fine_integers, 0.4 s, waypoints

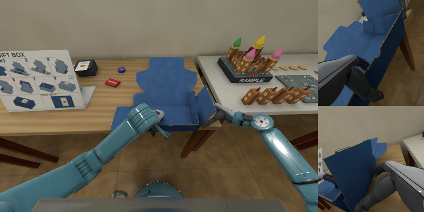R 465 -209 845, -7 88 -47, 100 8 -1, 96, tips 15 -9 124, 22 104 124, 4 103 125. L 413 11 821, -8 8 -99, -93 34 10, 76, tips 15 -6 125, 21 -101 124, 4 -93 124. Base. Head 0 52. Camera 164 0 1300, 62 0 -78, 0 -100 0
46492,-20936,84503,-14892,-15990,-8889,9600,1487,-908,12395,2196,10448,12449,379,10273,12506,41338,1076,82066,17826,-25586,-1661,7591,1518,-580,12451,2125,-10073,12423,366,-9269,12436,0,0,0,14,9011

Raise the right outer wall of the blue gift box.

51614,-20168,83830,-15932,-15502,-8755,9600,1505,-862,12423,2298,10382,12441,384,10213,12503,40856,1624,80283,17628,-25263,-2540,7754,1511,-172,12446,2131,-9467,12615,445,-9420,12530,10,18,0,-32,9015
